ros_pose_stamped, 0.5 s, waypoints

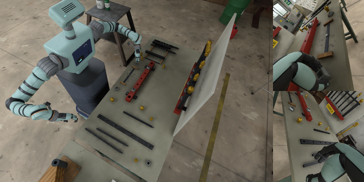R 301 -420 141, 0 0 -100, 82 58 0, 39, tips 12 13 105, 20 65 106, 6 65 105. L 360 352 33, 0 0 -100, -64 77 1, 25, tips 13 -20 104, 20 -59 105, 6 -58 105. Base. Camera 798 -531 1015, -23 49 -84, 88 48 4
right_pose: {position: {x: 0.3011, y: -0.4203, z: 0.1410}, orientation: {x: -0.460, y: -0.888, z: 0.000, w: 0.001}}
right_gripper: {position: 0.0391}
right_thumb: {thumb_x: 0.0124, thumb_y: 0.0132, thumb_z: 0.1046}
right_index: {index_x: 0.0202, index_y: 0.0648, index_z: 0.1056}
right_middle: {middle_x: 0.0056, middle_y: 0.0649, middle_z: 0.1052}
left_pose: {position: {x: 0.3604, y: 0.3516, z: 0.0329}, orientation: {x: 0.339, y: -0.941, z: -0.003, w: 0.001}}
left_gripper: {position: 0.0254}
left_thumb: {thumb_x: 0.0129, thumb_y: -0.0205, thumb_z: 0.1044}
left_index: {index_x: 0.0197, index_y: -0.0585, index_z: 0.1052}
left_middle: {middle_x: 0.0055, middle_y: -0.0584, middle_z: 0.1050}
base: {forward: 0.0000, left: 0.0000, turn_left: 0.000}

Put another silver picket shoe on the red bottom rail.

right_pose: {position: {x: 0.3017, y: -0.4207, z: 0.1407}, orientation: {x: -0.460, y: -0.888, z: 0.000, w: 0.001}}
right_gripper: {position: 0.0389}
right_thumb: {thumb_x: 0.0122, thumb_y: 0.0132, thumb_z: 0.1046}
right_middle: {middle_x: 0.0056, middle_y: 0.0656, middle_z: 0.1052}
left_pose: {position: {x: 0.4695, y: 0.2430, z: 0.0881}, orientation: {x: 0.584, y: -0.812, z: -0.003, w: 0.001}}
left_gripper: {position: 0.0104}
left_thumb: {thumb_x: 0.0139, thumb_y: -0.0334, thumb_z: 0.1013}
left_index: {index_x: 0.0190, index_y: -0.0521, index_z: 0.1039}
left_middle: {middle_x: 0.0053, middle_y: -0.0520, middle_z: 0.1030}
base: {forward: 0.0000, left: -0.0001, turn_left: 0.000}
